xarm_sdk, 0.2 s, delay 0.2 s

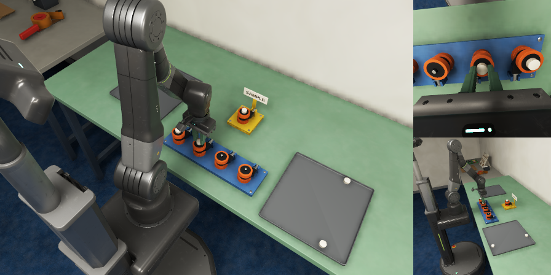R 345 -1 92, 0 0 -100, 2 100 0, 20. Base. Camera -233 -420 982, 52 35 -78, 57 -82 1
arm.set_servo_cartesian([344.6, -1.3, 91.8, 180.0, 0.0, 179.0])
arm.set_gripper_position(158)
base.move(0.0, 0.0, 0.0)

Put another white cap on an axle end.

arm.set_servo_cartesian([344.2, -1.7, 88.5, 179.9, 0.0, 179.0])
arm.set_gripper_position(0)
base.move(0.0, 0.2, 0.0)
